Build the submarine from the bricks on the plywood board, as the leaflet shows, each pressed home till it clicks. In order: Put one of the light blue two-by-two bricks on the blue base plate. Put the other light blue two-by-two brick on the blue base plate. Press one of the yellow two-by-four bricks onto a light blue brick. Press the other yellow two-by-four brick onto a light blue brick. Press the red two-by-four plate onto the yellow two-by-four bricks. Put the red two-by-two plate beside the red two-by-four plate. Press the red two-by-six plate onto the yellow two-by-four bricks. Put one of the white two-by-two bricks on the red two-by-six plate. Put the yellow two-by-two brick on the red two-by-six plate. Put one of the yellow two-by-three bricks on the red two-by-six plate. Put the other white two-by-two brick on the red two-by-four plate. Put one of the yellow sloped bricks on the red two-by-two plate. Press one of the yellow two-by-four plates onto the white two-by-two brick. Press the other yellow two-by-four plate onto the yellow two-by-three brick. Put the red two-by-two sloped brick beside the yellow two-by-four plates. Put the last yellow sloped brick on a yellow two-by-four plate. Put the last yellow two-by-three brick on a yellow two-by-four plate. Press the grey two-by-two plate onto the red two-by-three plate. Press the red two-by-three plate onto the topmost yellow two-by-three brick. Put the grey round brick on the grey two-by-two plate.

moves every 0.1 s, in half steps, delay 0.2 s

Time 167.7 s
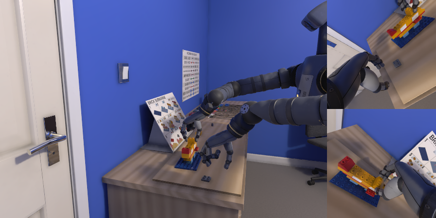C510 R530583507500600500404500528025t515525624i523566625m505565625r490543556l478542551e595532570 L545584439500600500590500456046t515484625i523423626m507423625r491460565l479461559e609519361

R505502503
R500504504
R495502504
R494502499
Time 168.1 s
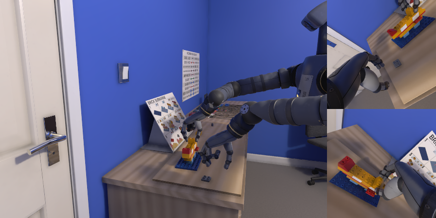C510 R530583507500600500404500528025t515525624i523565625m505565625r490543556l478542551e595532571 L545584439500600501590500456046t515484625i523423626m507423625r491460565l479461559e609519361

R495504497
R499504497
R503506499
R503516499
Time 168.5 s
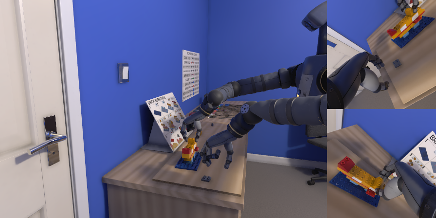C510 R530583507500600500404500528025t514525625i523565625m505565625r490543556l478542551e595532570 L545584439500600500590500456046t515484625i523423626m507423625r491460565l479461559e609519361

R503526499
R502524501
hold
Rt505539483m500481492 L496502500
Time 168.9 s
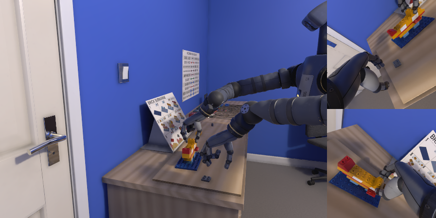C510 R530584507499600499404499528025t514525624i523565625m505565625r490543556l478542551e595533570 L545584439500600500590501456046t515484625i523423626m507423625r491460565l479461559e609519361

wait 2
Lt500503501i499495501m499504498
Lt500511501i497486501m498520488
Lt500521500i495477500m498528472
Lt500524498i494480498m500528458
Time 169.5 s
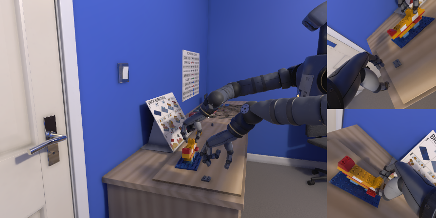C510 R530584507499600499404499528025t514525624i523565625m505565625r490543556l478542551e595533570 L545584439500600500590501456049t515487625i522418627m506429622r491460565l479461559e609519361

Lt500519497i494485496m500515463
Li498493498m501506481
Li498494498
Lm501500496
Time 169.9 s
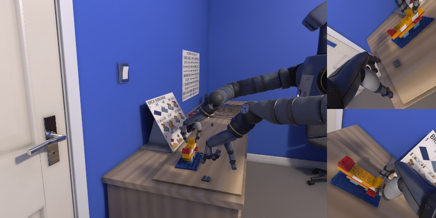C510 R530584507499600500404499528025t514525624i523565625m505565625r490543556l478542551e595533570 L545584439500600501590501456069t515511623i516398625m505456578r491460565l479461559e609519361

hold
R501516498t502523493i499490497m500489496 L493510510t500488502i499507502
R501504498t500502500i500499500m500499500 L487526529t501483501i500512502m500500499
R500498500t500498500i500501500m500501500 L479544548t501485499
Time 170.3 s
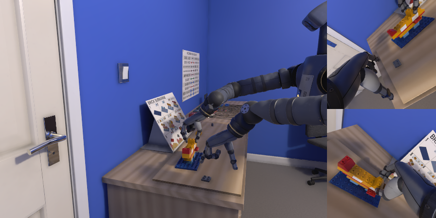C510 R530584507499600500404499528025t514525624i523565625m505565625r490543556l478542551e595533570 L545584440500600501590501456070t515511623i515395624m506456574r491460565l479461559e608520362

R500498500t500497500i500502500m500502500 L473560563t500490494i500512496
R503488506t500497500i500503500m500503500 L477564560t500492489i500510491
R508470520t500494500i500507500m500507500r500499502l500499501 L487558541t500496494i500512485
R511464547t501490500i500512500m500513500r500498504l500499504e511476544 L494542520t500497494i500504492e482520522
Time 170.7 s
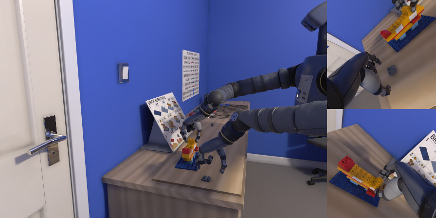C510 R530583507500600500404500528031t514522624i523568625m505568625r490543556l478542551e595533571 L540596452500600500590500455042t515492619i515413622m506456574r491460565l479461559e597527370

R522480582501502498500t501493500i500510500m501510500r501497505l500499503e529482574 L499520506t500497495i500502495e491504509
R527498607r500499506l501498505e545494590 L501504503t500492496i500503502m500500499
R530510618500504500500l501500503e557500593 Lt500498495i500502497m499500500
R529516620r500500504l500500503e565500591 Lt500496499i500504499m500500499
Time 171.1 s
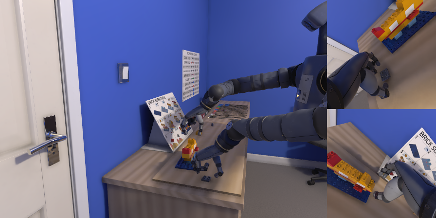C510 R534578523500600500404500528051t515513624i523579625m506579626r490540561l478540554e601529585 L539602454500600501590500456034t516487612i515419613m506456574r491460565l479461559e594530373

R530518615500504500500l500500502e568500581 Lt500492499i501508498m500500497r499500498l500500498
R528516614501504498500r500500502l500500502 Lt500501500i500498499m500500501r499500501l500500501
R530516615501504498500t500501500r500500502 Lm500500501l500500501
R529518617498504499500l501500501 Lt500506499l500500501
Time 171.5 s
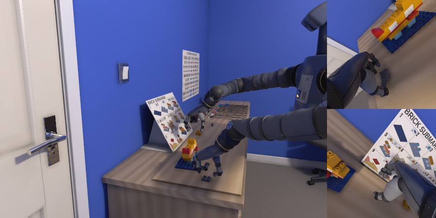C510 R541582549500600500405500531051t515513624i523580625m506579626r490540565l478540558e616529604 L539602455500600501590500456025t515481610i516425612m506456572r490460564l479461558e594529373

R529518617500504500500e579492556
R531518616500504500500e579482551
R530516615500504500500l500499501
R528518614500504500500
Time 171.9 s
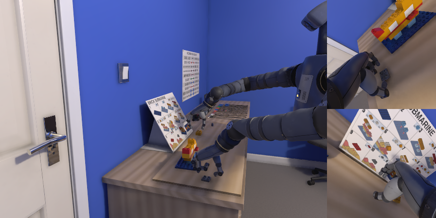C510 R547586574500600500406500534051t515514624i523580625m506579626r490540566l479540559e634527616 L539602455500600501590500456033t515486609i515419611m506456574r490460566l478461560e594530373

R529522613
R524528596500502500500
R517534566
R509532534
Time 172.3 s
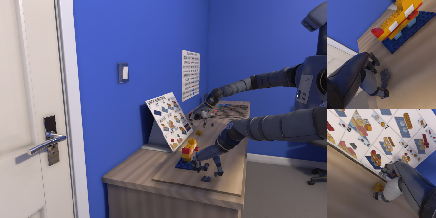C510 R553591598500600500407500536051t515514624i523580625m506579626r490540566l478539560e648526622 L539602455500600500590500456033t515487609i515419611m506456574r490460566l478461560e594530373

R502516513
hold
L500500500
hold
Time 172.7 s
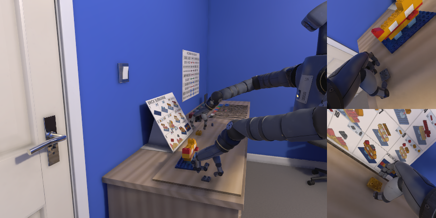C510 R554595602500600500407500536051t515514624i523580625m506579626r490540566l478539560e650527623 L539602454500600500590500456033t515487609i515419611m506456574r490460566l478461560e594530373

R500508500t500505500i500495500m500495500
R501526503500502500500
R501536503t500505500i500495500m500495500
R500530500t500504500i500495500m500495500
R500518500t500504500i500495500m500495500
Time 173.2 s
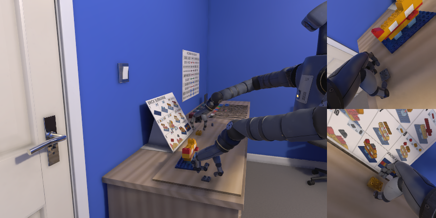C510 R554598603500600500407500537043t515518624i523576625m506575625r490540566l478539560e650529622 L539602455500600500590500456033t515487609i515419611m506456574r490460566l478461560e594530373

Rt500504500i500495500m500495500
Rt500504500i500495500m500495500
Rt500504500i500495500m500495500
Rt500505500i500495500m500495500
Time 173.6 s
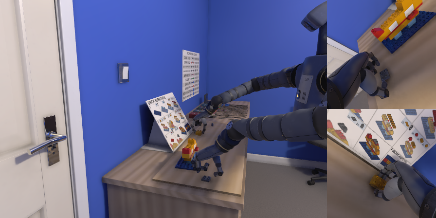C510 R554602603500600500407500537033t515522625i523570625m506570626r490540566l478539560e649529622 L539602455500600500590500456033t515487609i515419611m506456574r490460566l478461560e594530373

Rt500501500i500499500m500499500
Rt501514496i499494498m500494497r500500499l500500499
Rt502529490i499487495m500487494r500500497l501500497
Rt504539483i498481493m499481491
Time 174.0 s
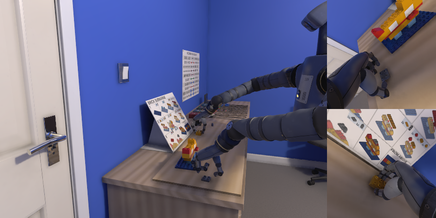C510 R554602603500600500407500537028t515524625i523567626m506567626r490540566l478539560e649529622 L539602455500600500590500456033t515487609i515419611m506456574r490460566l478461560e594530373

Rt504537485r500500497l501501497
Rt504537484i497480493m499481491r500500497l501501497
R500488496e497490501
R498464487r500500497l500500498e496482503
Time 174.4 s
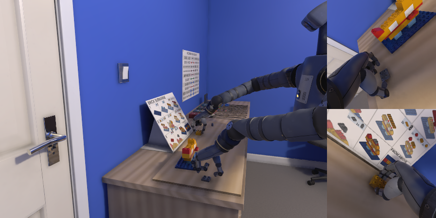C510 R554602603500600500407500537025t515526624i524566625m506566625r490540562l479540556e649529622 L539602455500600500590500456033t515487609i515419611m506456574r490460566l478461560e594530373

R490446463r500500497l500500498
R482446427
R474454400500498500500r500501497l500501498
R470464389
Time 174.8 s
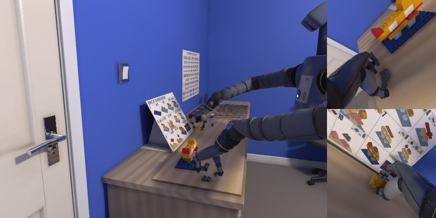C510 R552592594500600500407500537025t515526624i523566625m507566625r490540559l479540553e646527622 L539602455500600500590500456033t515487609i515419611m506456574r490460566l478461560e594530373

R470472385500498500500e424506464
R470474385500496500500e420504458
R470474385r499501499l500501499e418506450
R470474385500496500500e419504444
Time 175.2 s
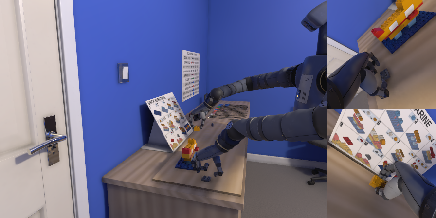C510 R546585570500600500406500535025t515526624i523566625m507566625r490541557l479541552e630528614 L539602455500600500590500456033t515487609i515419611m506456574r490460566l478461560e594530373

R469474384500496500500e420500437
R470474385500496500500r500501499e422500429
R471474383500496500500e426500422
R470474385e430494418
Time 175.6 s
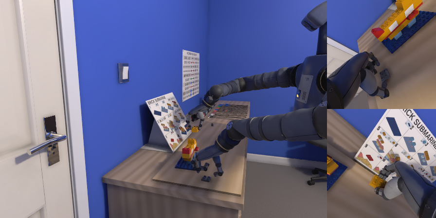C510 R539580544500600500405500533025t515526624i523566625m507566625r490542556l478542551e613529601 L539602455500600500590500456033t515487609i515419611m506456574r490460566l478461560e594530373

R470474385500498500500e437490414
R470474385500496500500
R470476385
R471482387
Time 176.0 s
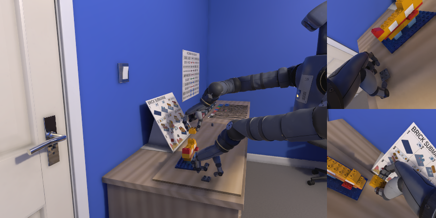C510 R533574519500600500405500530025t515526624i523566625m507566625r490543556l478542551e598527581 L539602455500600500590500456033t515487609i515419611m506456574r490460566l478461560e594530373

R477494402499498502500e468492411
R485516433
R493524467
R497514489
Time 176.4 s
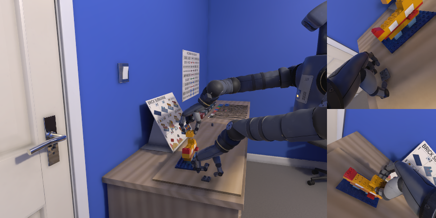C510 R528573498500600500404500529025t515526624i523566625m507566625r490543556l478542551e591527562 L539602454500600501590500456033t515487609i515419611m506456574r490460566l478461560e594530373

hold
hold
hold
R502510501
R502520501
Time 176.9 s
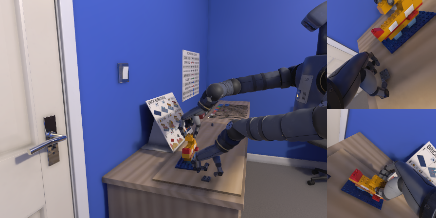C510 R527575497500600500404500529025t515526624i523566625m507566625r490543556l478542551e591528561 L539602455500600500590500456033t515487609i515419611m506456574r490460566l478461560e594530373

R501524503
R501524503
R502520501
R502514501
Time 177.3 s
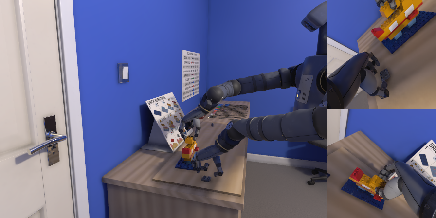C510 R527579497500600500404500529025t515526624i523566625m507566625r490543556l478542551e592530561 L539602455500600500590500456033t515487609i515419611m506456574r490460566l478461560e594530373

R502508505
R502504508
R504504505
R506504501
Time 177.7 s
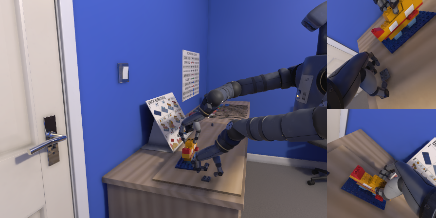C510 R528582498500600500404500529025t516526624i523566625m507566625r490543556l478542551e592531562 L539602454500600501590500456033t515487609i515419611m506456574r490460566l478461560e594530373

R499502502503500499500
R494504503
R497504501
R502506501
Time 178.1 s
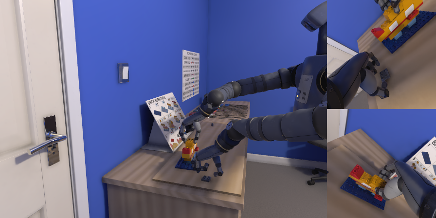C510 R528582498500600500404500529025t515526624i523566625m507566625r490543556l478542551e592531561 L539602454500600500590500456033t515487609i515419611m506456574r490460566l478461560e594530373

R502520501
R502532501
R502532501
hold
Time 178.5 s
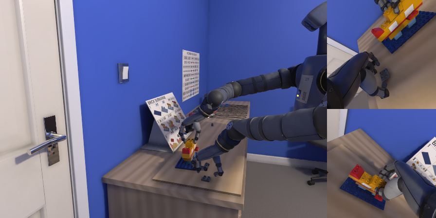C510 R528582498499600500404499529025t515526624i523566625m507566625r490543556l478542551e592532561 L539602455500600500590500456033t515487609i515419611m506456574r490460566l478461560e594530373

hold
R502512501t503529490i499486496m499486495 L491520500498502499500t501496497i501504497
R502500501t501510498i500495499m500495499e500492504 L488534498498504499500t501495497i501505497
R500498500t500499500i500501500m500501500 L490532497
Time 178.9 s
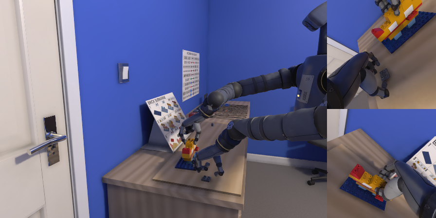C510 R528583498499600500404499529025t515526624i523566625m507566624r490543556l478542551e592532561 L539602455499600500589501455033t515486609i515419611m506456574r490460566l478461560e594530374

R502494501t500498500i499502500m500502500 L498520499t500495499i500503499
R506472506t500498500i499504500m500503500 L502510501t500495500i500505500
R512452511t500497500i500504500m500504500
R522456523t500492500i500508500m500508500r500500503l500498504 Li501505500
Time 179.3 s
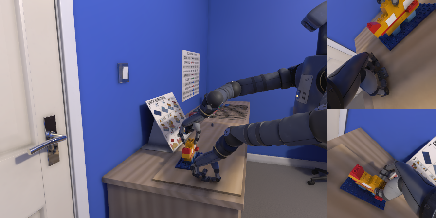C510 R528582498500600501404500529030t515523624i523569625m507568625r490543556l478542551e592530562 L538608454500600500589500454025t516481606i516424607m506456574r490460566l478461560e593532375

R528476533t500494500i501506500m500507500r500499504l500499503 Li501505500
R519488524r500498507l501498506 Li501505500
Rr500499504 Lt500502500i500505501
Rr500500504l500500503 Lt500504500i500505501
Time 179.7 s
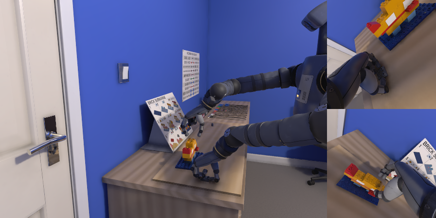C510 R532574503499600501404499529044t515517624i524576625m507576625r490542559l478540554e594528569 L538608454500600500589500454019t516477607i517430607m506456574r490460566l478461560e593532375

Rt500501500r500500502l500500502 Li500505500
Rr500500502l500500502 Li501505500
Rr500500502 Li501505500
Rr500500502 L501502498i501505500
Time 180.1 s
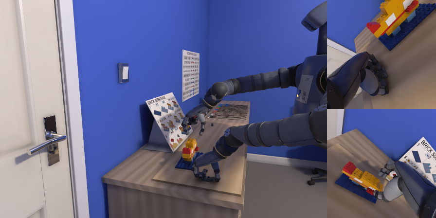C510 R533574504500600501404500529044t515517624i524576625m507576625r490541564l478540558e594528569 L538608454500600500589500454020t516481607i517434608m506456574r490460566l478461560e593532375

Rr500499501 Lt500499500i500501500
Rr500499501 Lt500494499i500504498m500500499r500499498l500500499
Lt501490497i501507496m500500497r500500497l501500497
Lt501489497i502510495
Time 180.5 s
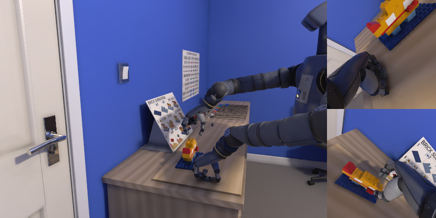C510 R533574504500600501404500529044t515518624i524576625m507576625r490540566l478539559e593528569 L538608454500600500589500454019t516481607i518437608m506456574r490460566l478461560e593532375

Lm500500497r500500497l501499497
Rt500497501i499504501m499497499 Lm500500497r500500497l501499497
Rt500489502i497513502m498483489 Lm500500497
Rt499479501i495520501m499470470 Lm500500497r500500497l500500498
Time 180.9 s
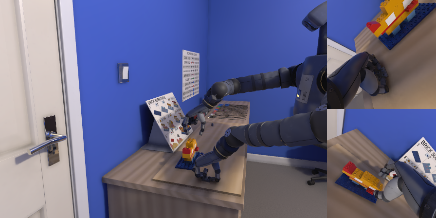C510 R533574503500600501404500529044t515518624i524576625m507576625r490540566l478539559e593528569 L538608454500600500589500454016t517477607i518435608m506456571r490460563l479460556e594532374

Rt500475499i495524498m500471460 Lm500500497r500499497l500500498
Rt500481497i494517496m501486465
Rm501496478 Lm500500497r500499497l500499498
hold
